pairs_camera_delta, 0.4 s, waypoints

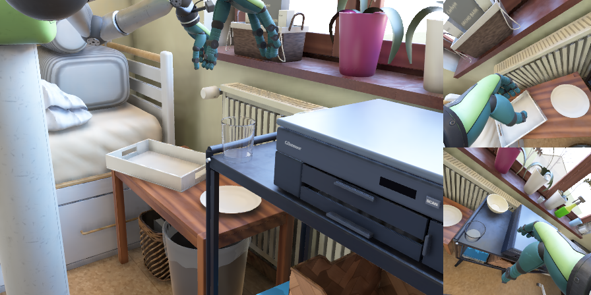R 32 -178 798, -1 94 34, 91 -14 39, 96, tips 15 -12 123, 21 106 124, 4 106 125, -13 107 122, -28 104 102. L -56 -258 1337, -8 97 25, -64 14 -76, 45, tips 15 -17 124, 21 -77 126, 4 -77 125, -12 -77 122, -27 -80 109. Camera 1130, 1 -94 -34

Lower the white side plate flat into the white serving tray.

R: position x=-34 y=+24 z=-85 rotation rx=+0.0 ry=-0.1 rz=+0.2 | L: position x=-4 y=+50 z=+5 rotation rx=-2.9 ry=-15.9 rz=-3.3 grip=-18 thumb thumb_x=+0 thumb_y=-9 thumb_z=+0 index index_x=+0 index_y=+11 index_z=+0 middle middle_x=+0 middle_y=+10 middle_z=+0 ring ring_x=+0 ring_y=+9 ring_z=+0 little little_x=+0 little_y=+11 little_z=+0
